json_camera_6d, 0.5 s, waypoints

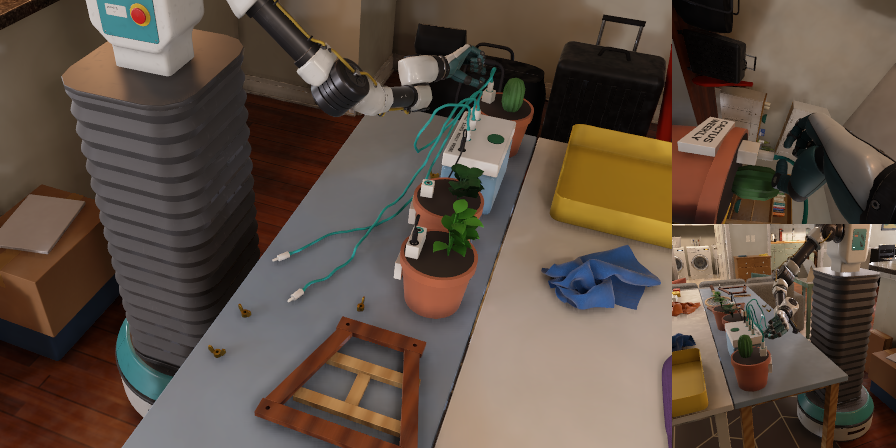R 389 -378 1820, 93 35 13, 22 -78 59, 9, tips 17 30 106, 18 64 108, 6 44 74, -10 40 66, -22 40 59. Base. Camera 1844, 2 -77 -63
{"arm": {"position": [0.389, -0.378, 1.820], "rotation": [-0.308, 0.517, 0.799, 0.216, -0.780, 0.588], "gripper": 0.009, "thumb": [0.017, 0.030, 0.106], "index": [0.018, 0.064, 0.108], "middle": [0.006, 0.044, 0.074], "ring": [-0.010, 0.040, 0.066], "little": [-0.022, 0.040, 0.059]}, "base": [0.000, 0.000, 0.000]}

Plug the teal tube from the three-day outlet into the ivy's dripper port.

{"arm": {"position": [0.369, -0.391, 1.814], "rotation": [-0.309, 0.517, 0.799, 0.217, -0.779, 0.588], "gripper": 0.009, "thumb": [0.017, 0.030, 0.106], "index": [0.018, 0.064, 0.108], "middle": [0.006, 0.044, 0.074], "ring": [-0.010, 0.040, 0.066], "little": [-0.022, 0.039, 0.059]}, "base": [0.000, 0.000, 0.001]}
